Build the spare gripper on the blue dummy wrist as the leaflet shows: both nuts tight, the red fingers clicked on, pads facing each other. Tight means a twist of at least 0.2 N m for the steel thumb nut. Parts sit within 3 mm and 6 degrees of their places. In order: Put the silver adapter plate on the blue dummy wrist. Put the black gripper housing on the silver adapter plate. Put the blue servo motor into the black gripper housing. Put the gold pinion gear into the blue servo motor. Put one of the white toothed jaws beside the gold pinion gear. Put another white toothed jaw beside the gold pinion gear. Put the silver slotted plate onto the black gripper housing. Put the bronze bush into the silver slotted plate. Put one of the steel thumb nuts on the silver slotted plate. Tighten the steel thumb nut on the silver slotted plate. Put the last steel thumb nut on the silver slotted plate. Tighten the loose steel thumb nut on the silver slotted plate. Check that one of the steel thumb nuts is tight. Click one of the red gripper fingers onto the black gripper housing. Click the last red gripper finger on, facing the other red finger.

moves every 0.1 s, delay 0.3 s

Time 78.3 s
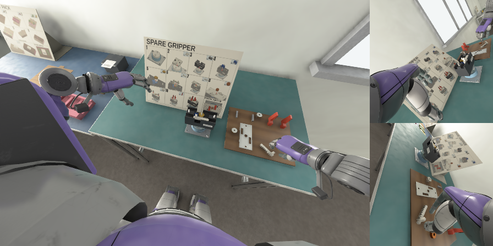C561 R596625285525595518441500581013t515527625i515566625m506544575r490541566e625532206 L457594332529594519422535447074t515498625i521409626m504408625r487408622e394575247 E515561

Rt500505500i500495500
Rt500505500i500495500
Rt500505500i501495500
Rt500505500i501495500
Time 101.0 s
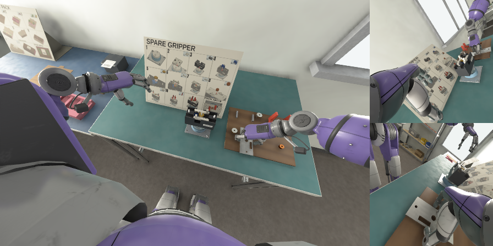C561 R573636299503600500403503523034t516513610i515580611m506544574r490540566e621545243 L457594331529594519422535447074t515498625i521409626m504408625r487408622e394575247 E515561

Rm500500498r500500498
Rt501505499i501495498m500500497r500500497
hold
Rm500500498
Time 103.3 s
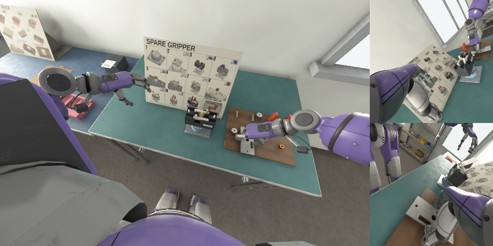C561 R573633299503600500403503523031t516515609i516579608m506544570r490540563e621543242 L457594331529594519422535447074t515498625i521409626m504408625r487408622e394575247 E515561

Rt500509499i501492498r500500499
hold
Rt500511498i501490497m500500499r500500498
R500497500
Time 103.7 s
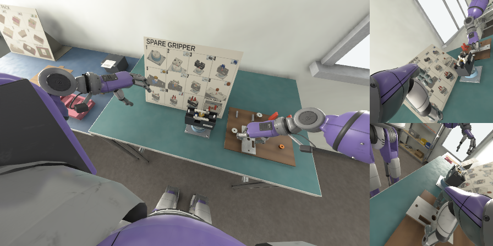C561 R573631299503600500403503523031t516515609i516579609m506544568r490541561e622541242 L457594331529594519422535447074t515498625i521409626m504408625r487408622e394575247 E515561

R500493500
R499485501500501500500t501513497i502488497m500500498r500501499
R498479501500504500500
R495471502500512500500t501514496i502487496
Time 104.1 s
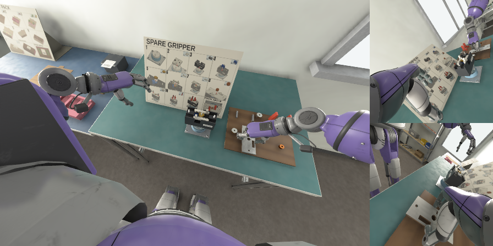C561 R573630299503600500403503523031t516515609i516578609m506544568r490541559e622541241 L457594331529594519422535447074t515498625i521409626m504408625r487408622e394575247 E515561

R491467503500519500500
R486466505500523500500t500515496i502486495m500501499r500500499
R482467507500524500500
R477471509500524500500t500517496i502484495m500501498r500501498e500487503
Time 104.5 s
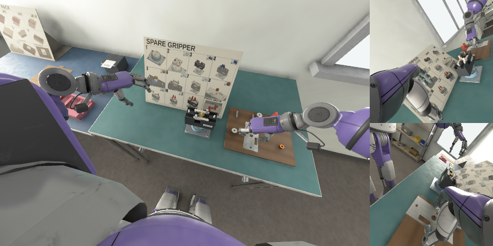C561 R571620300503600500406503534031t517515609i516579609m506544566r490542558e623537238 L457594331529594519422535447074t515498625i521409626m504408625r487408622e394575247 E515561

R473474511500525501500e498490510
R470478512500525501500
R469482511500524500500
R466484513501525500500
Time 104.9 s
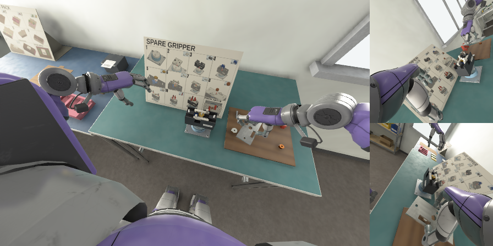C561 R563607303503600499423503564032t517515609i516579609m506545564r490543557e625532236 L457594332529594519422535447074t515498625i521409626m504408625r487408622e394575247 E515561

R466487514501525500500
R465489515501525500500
R465491514501524500500
R464492514500524500500e469509550
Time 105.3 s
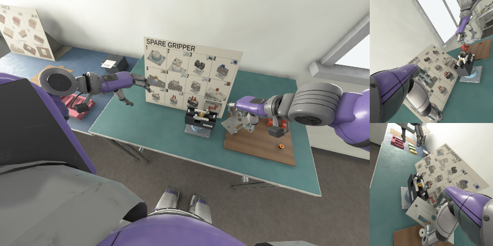C561 R550600308503600498449503586032t516515609i516578609m506545564r490543556e622532245 L457594332529594519422534447074t515498625i521409626m504408625r487408622e394575247 E515561

R465494514500524500500e463508551
R464497515500525499500e456510549
R465501514500524499500e452513544
R467505512501523499500e452514536
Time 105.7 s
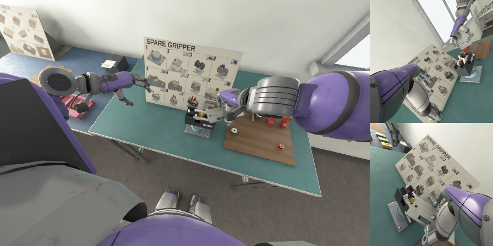C561 R535596314502600498482503598032t516515609i516578609m506545564r490543556e612537263 L457594332529594519422534447074t515498625i521409626m504408625r487408622e394575247 E515561

R473512510500521500500e457517527
R482514507501514500500e470514516
R491516503500507500500
R497510501
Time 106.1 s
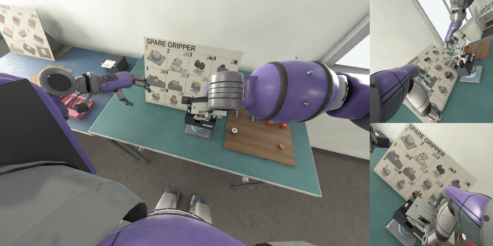C561 R522598319502600497516503599032t516515609i516578609m506545564r490543556e594542282 L457594332529594519422534447074t515498625i521409626m504408625r487408622e394575247 E515561

hold
hold
hold
R501502500501500501500t500518495i503483495m500500499
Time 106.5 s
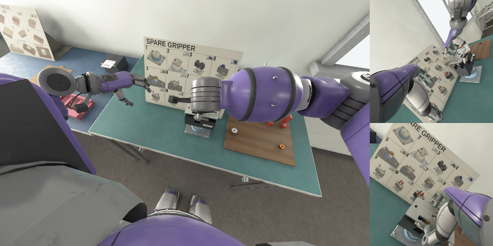C561 R518602321502600497526503597032t516515609i516579609m506545564r490543556e585546286 L457594331529594519422535447074t515498625i521409626m504408625r487408622e394575247 E515561

R502504500501500503500
R502505500501499504500
R501504500501499504500
R500504500501500503500
R500504500
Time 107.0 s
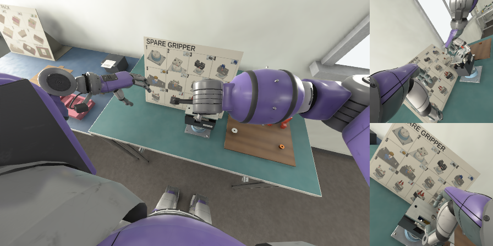C561 R518604321499600498526502597031t516515609i516579609m506545563r490543556e586547285 L457594331529594519422535447074t515498625i521409626m504408625r487408622e394575247 E515561

R500504500
R500503500
R500503500
R500503500
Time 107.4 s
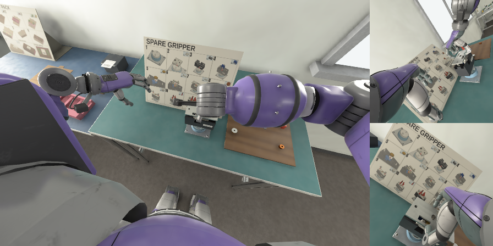C561 R518605321496600499525502597031t516515609i516579609m506545563r490543556e588549283 L457594331529594519422535447074t515498625i521409626m504408625r487408622e394575247 E515561

R500504500
R500505500
R500505500
R500506500
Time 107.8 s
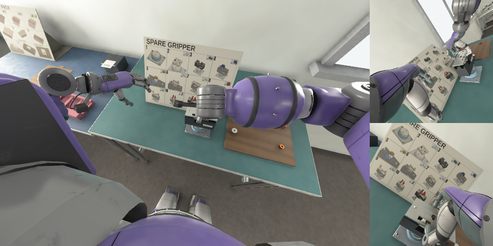C561 R518607321496600499525502597031t516515609i516579609m506545563r490543556e588550283 L457594331529594519422535447074t515498625i521409626m504408625r487408622e394575247 E515561

R500505500
R500504500
R500502500
R500501500
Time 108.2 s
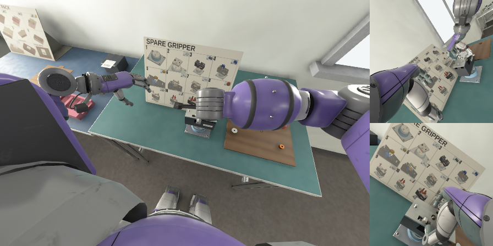C561 R518609321496600499525502597031t516515609i516579609m506545563r490543556e588551283 L457594331529594519422535447074t515498625i521409626m504408625r487408622e394575247 E515561

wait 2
R500501500t501509498i501491498
Rt500499500i500499500
Rt500499502i500501502
Rt500498503i500502503
Rt499498504i500503505
Rt498497504i500503505
Rt497494508i499505508m500499504r500498504
Rt500495506m500499506r500498506
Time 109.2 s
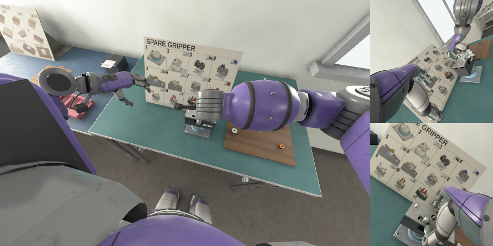C561 R518610321496600499525502597034t516514611i516580611m506545563r490543556e588551282 L457594331529594519422535447074t515498625i521409626m504408625r487408622e394575247 E515561

Rt501497503i499502503m500500506r500498507
Rt501500500m500500506r500499505
R500496500i500500499m500500505r500499504
R500490500m500499504
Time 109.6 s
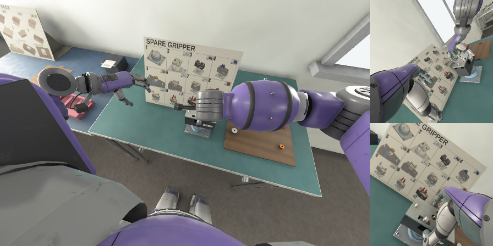C561 R518610321496600499525502597042t514508619i516586620m506544566r490541560e588552282 L457594331529594519422535447074t515498625i521409626m504408625r487408622e394575247 E515561

R500482500e501488503
R500477500m500500501e502485504
R500479500
R500490500
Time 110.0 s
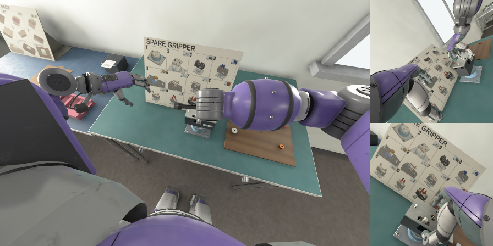C561 R518608321496600499525502597042t515508619i515586619m506544573r490540566e588551282 L457594331529594519422535447074t515498625i521409626m504408625r487408622e394575247 E515561

R500497501
hold
hold
Rt501499500i500501501
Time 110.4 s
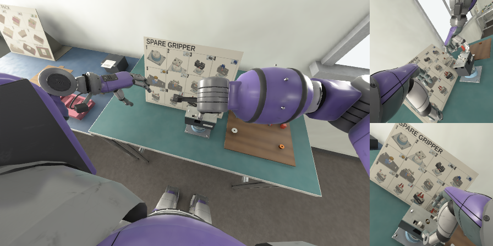C561 R518601321496600499525502597042t515508619i515586619m506544574r490540566e588546284 L457594331529594519422535447074t515498625i521409626m504408625r487408622e394575247 E515561

Rt501495503i499506504
Rt503489505i499512505
Rt500485504i500515503
Rt498487502i501508502
Rt501492500i501506499
Rt500496499
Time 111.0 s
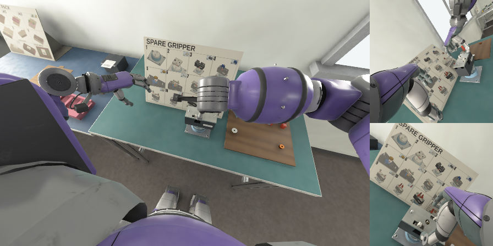C561 R518601321496600499525502597052t516502622i514594623m506544574r490540566e588546284 L457594331529594519422535447074t515498625i521409626m504408625r487408622e394575247 E515561

hold
Ri500501500
hold
hold
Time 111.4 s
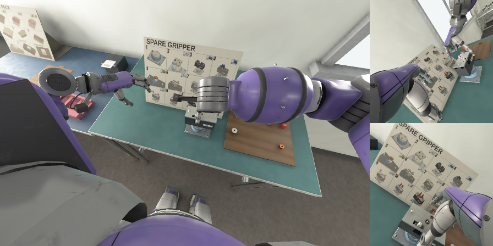C561 R518601321496600499525502597070t516489623i515605624m506544574r490540566e588546284 L457594331529594519422535447074t515498625i521409626m504408625r487408622e394575247 E515561

R512495496502495498500t500511502i500488502
R526491491505491496500t500517502
R541495486507487493500t499516501i500489501
R550504483508485492500t499511500i500490500e546488461
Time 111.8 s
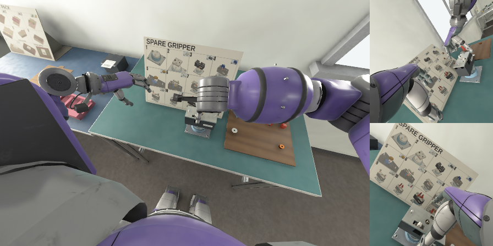C561 R518601321496600499525502597072t516488623i515606624m506544574r490540566e588546284 L457594331529594519422535447074t515498625i521409626m504408625r487408622e394575247 E515561

R555510482508484491500t500510500i500489500e549488450
R558514480507483490500t500513500i500489500e548489440
R559516480506483489500t500512500i500489500e543490433
R558517480504483490500t500510500i500489500e535489430
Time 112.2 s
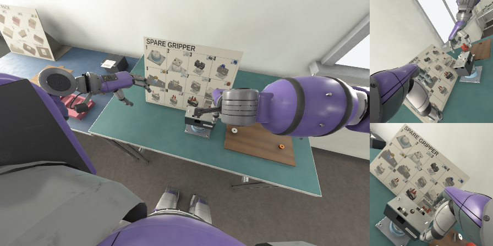C561 R533599317504600508508492599046t515506625i515591626m506544574r490540566e603542273 L457594331529594519422535447074t515498625i521409626m504408625r487408622e394575247 E515561

R559518481502483490500t500500499i500497500e528487428
R558518481500483491500t501510498i501488498m500500498r500501498e518486432
R560519481499483492500t500501500i500496500m500500501r500501500e511486436
R557518482498483493500t500505500i500493499m500500501e505489446
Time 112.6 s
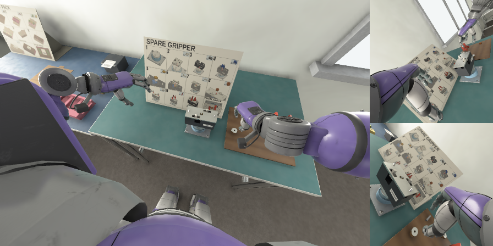C561 R558606309515597519482484597025t515519625i515576626m506544574r490540566e621538246 L457594332529594519422535447074t515498625i521409626m504408625r487408622e394575247 E515561

R553517484496484494500t501514497i502485496m500500498r500500498e501493458
R550515486495485495500t500499500i500502500m499500500r500499501e499495467
R542512488496487496500i499507501m500500501
R533510491497490497500
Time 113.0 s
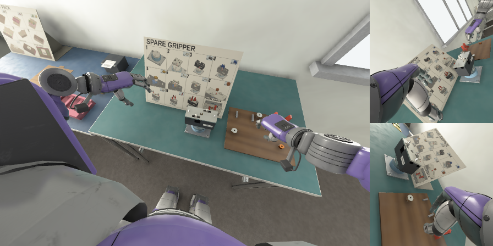C561 R582613301522595523457488589018t515523624i516569625m506544574r490541565e626532220 L457594331529594519422535447074t515498625i521409626m504408625r487408622e394575247 E515561

R527508493497492498500
R525507493497492498500
R523506493498493498500
R514504496499495499500
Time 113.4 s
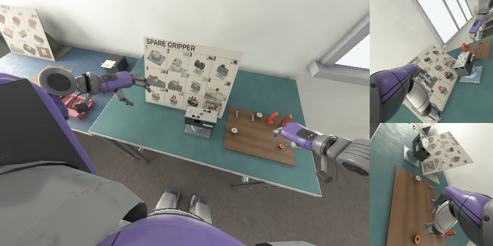C561 R600619296523595522440496580018t515524624i516570625m506544574r490540566e626531210 L457594332529594519422535447074t515498625i521409626m504408625r487408622e394575247 E515561

R505502498
hold
hold
R500510500
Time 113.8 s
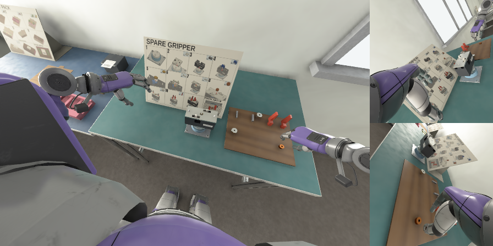C561 R609621293523595521433500575020t515522624i515571625m506544574r490540566e625530209 L457594332529594519422535447074t515498625i521409626m504408625r487408622e394575247 E515561

R500519499499500500500e500507511
R500523500
R500521499t500502500i500499500
R500515501t500504500i500497500
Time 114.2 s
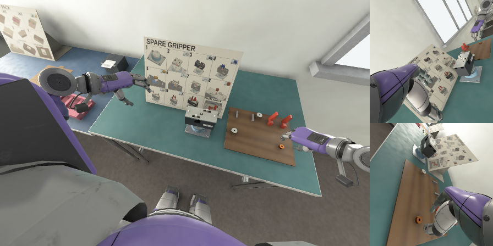C561 R609623293523595521433500574020t515522624i515571625m506544574r490540566e626530210 L457594332529594519422535447074t515498625i521409626m504408625r487408622e394575247 E515561

R500511499t500504500
R499505500t500504500i500497500
R500502500t500503500i500497500
Rt500503500i500497500
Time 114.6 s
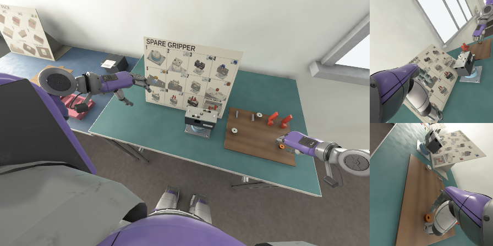C561 R609631293523595520433500574017t515524624i515570625m506544574r490540566e626533214 L457594331529594519422535447074t515498625i521409626m504408625r487408622e394575247 E515561

Rt500503500i500497500
Rt500503500i500497500
Rt500503500i500496500
Rt500503500
